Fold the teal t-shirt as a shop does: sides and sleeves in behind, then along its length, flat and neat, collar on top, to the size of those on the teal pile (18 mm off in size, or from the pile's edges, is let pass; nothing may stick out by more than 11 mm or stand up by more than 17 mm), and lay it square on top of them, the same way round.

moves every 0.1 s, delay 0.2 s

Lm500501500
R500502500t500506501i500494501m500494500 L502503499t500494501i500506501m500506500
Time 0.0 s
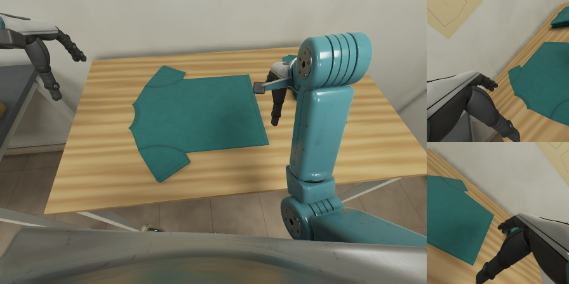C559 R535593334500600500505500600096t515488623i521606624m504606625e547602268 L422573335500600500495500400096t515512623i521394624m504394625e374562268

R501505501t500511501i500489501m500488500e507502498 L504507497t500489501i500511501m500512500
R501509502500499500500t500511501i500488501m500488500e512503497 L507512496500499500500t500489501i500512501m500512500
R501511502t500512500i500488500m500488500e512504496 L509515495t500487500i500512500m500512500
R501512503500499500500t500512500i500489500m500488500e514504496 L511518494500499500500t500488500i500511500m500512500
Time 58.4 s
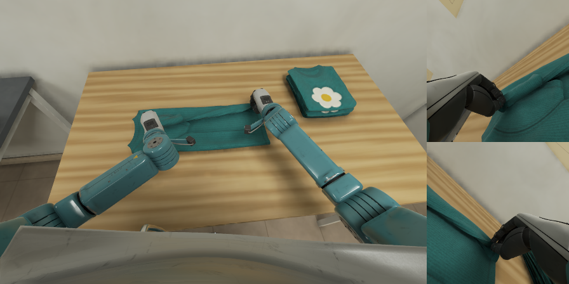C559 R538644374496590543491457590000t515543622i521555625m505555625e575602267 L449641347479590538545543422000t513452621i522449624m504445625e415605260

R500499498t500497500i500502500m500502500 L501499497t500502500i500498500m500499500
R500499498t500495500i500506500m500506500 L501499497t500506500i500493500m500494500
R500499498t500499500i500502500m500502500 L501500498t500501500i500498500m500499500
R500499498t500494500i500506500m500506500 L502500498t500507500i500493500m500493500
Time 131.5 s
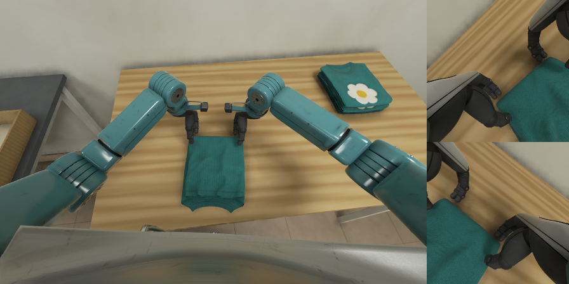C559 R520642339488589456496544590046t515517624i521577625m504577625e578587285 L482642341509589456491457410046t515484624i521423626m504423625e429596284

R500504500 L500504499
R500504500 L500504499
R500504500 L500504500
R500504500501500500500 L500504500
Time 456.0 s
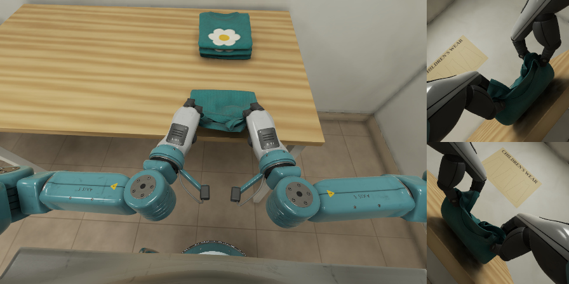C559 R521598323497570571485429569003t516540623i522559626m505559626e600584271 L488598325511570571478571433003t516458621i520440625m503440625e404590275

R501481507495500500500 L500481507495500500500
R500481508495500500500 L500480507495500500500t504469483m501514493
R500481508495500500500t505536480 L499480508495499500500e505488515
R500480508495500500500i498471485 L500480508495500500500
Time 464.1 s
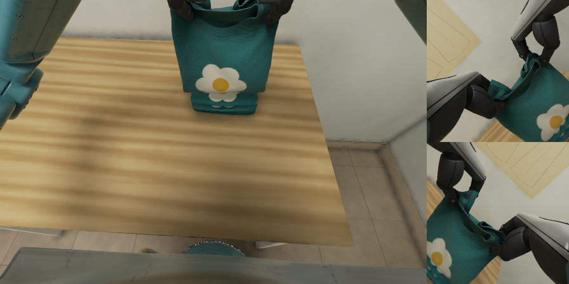C559 R522544337495593536486463592003t516539624i522557626m503556626e591546297 L488544339509593536477537410003t517459623i521442626m504442625e419551306

R501507497499500500500 L500507497499500500500e495497499
R501507497 L500507496e495497499
R501508496 L501508496e495497499
R501508497 L501508497499500500500e495498499
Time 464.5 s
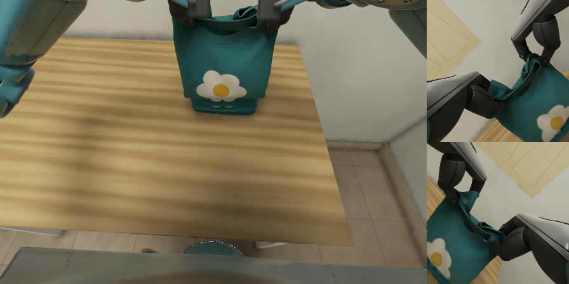C559 R522547336495593536486464592003t516539624i522557626m503556626e592548296 L489547338509593536477537410003t517459623i521442626m504442625e417550306

R501509498499500500500 L501510498e497501499
R501510498 L501510498
R501511499499500500500 L500511499499500500500
R500512500 L500512500
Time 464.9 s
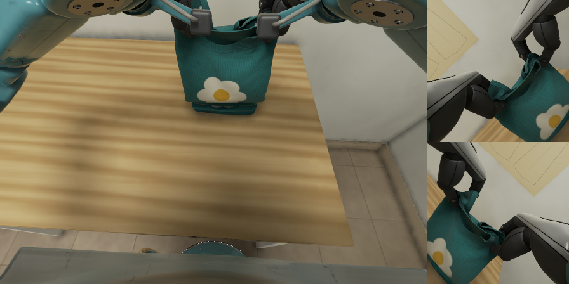C559 R522550334495593536486464592003t516539624i522557626m503556626e593550295 L489550336509593535477536410003t517459623i521442626m504442625e415549305

R500513501499500500500 L500513501499500500500
R500514501 L500514502
R500514502499500500500 L500514502499500501500
R500513504499500500500 L500514503
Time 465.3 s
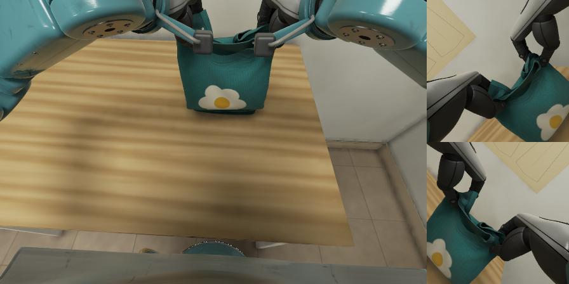C559 R522556334495594534487465593003t516538624i522557626m503556626e594553294 L489555336509594534477535409003t517459623i521442626m504442625e414552304

R501511506498500500500 L500511505499500500500
R501508508498500500500 L500508508498500500500
R501505512498500500500 L500505512498500500500
R501504515498500500500 L501504516498500500500
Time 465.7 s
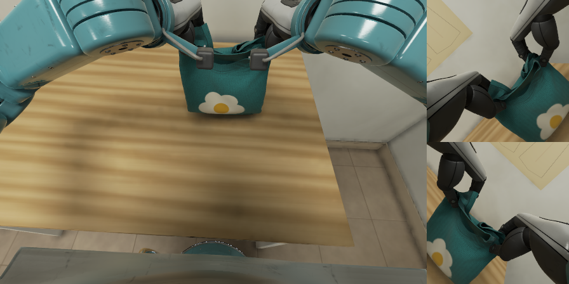C559 R523561336495594533487467593003t516538624i522557626m503556626e594556293 L489561337509594533477534409003t517459623i521442626m504442625e413555303

R501504517498500500500 L501504517497500500500
R501504518498500500500 L501504517
R501503518498500500500t505538479 L501503518498500500500
R501503517498500501500 L501503518498500500500
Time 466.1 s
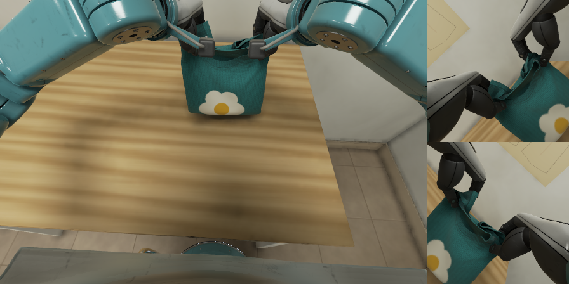C559 R523563342495595530487470594003t516538624i522557626m503556626e594557293 L490563343508595529477530408003t517459623i521442626m504442625e413556303

R501503517498500501500 L501503517498500500500
R501504517498500500500e498496502 L501503517498500500500
R501504517498500500500 L500504517498500500500
R501504516498500500500 L500505517
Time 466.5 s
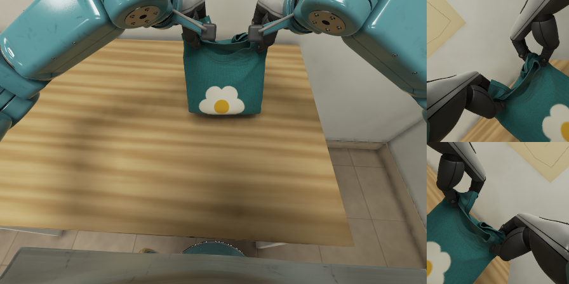C559 R523565349494596527487473595003t516538624i522557626m503556626e593557293 L490565351508596526476527407003t517459623i521442626m504442625e415556304

R501505516498500500500 L501506516498500500500
R501507516498500500500m501485492 L501506516498500500500
R501508516498500500500 L501507516498500500500
R501509515498500500500m502485492 L500509515498500500500
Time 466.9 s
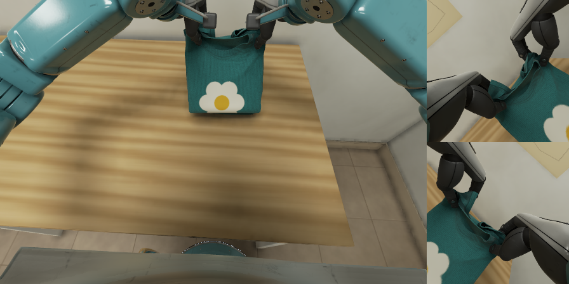C559 R524567355494597524487476596003t516538624i522557626m503556626e591556294 L490567357508597523476525406003t517459623i521442626m504442625e416556304

R501509515498500500500 L501510515498500500500
R501510514498500500500i497471485 L501510514498500500500
R501510513497500500500 L500510513498500500500
R501510513497500501500 L500510513497500500500
